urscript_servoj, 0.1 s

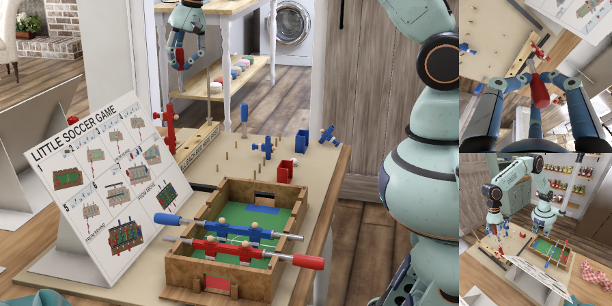R joints 9 31 76 5 56 -15, 621 -80 322, 21 3 -98, 97 7 21, 16, tips 0 -15 146, 14 8 146, -14 9 146. Torso joints 315. Base. Camera 125 1243 661, 25 -89 -39, -96 -26 -2
servoj([0.1536, 0.5479, 1.3340, 0.0875, 0.9754, -0.2625])
rq_move(226)
set_thumb([0.000, -0.015, 0.146])
set_index([0.014, 0.008, 0.146])
set_middle([-0.014, 0.009, 0.146])
set_torso([0.315])
set_base([0.000, 0.000, 0.0000])

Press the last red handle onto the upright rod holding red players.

servoj([0.1227, 0.6070, 1.1882, 0.0688, 1.0753, -0.2529])
rq_move(252)
set_thumb([0.000, 0.004, 0.135])
set_index([-0.011, -0.006, 0.129])
set_middle([0.010, -0.006, 0.129])
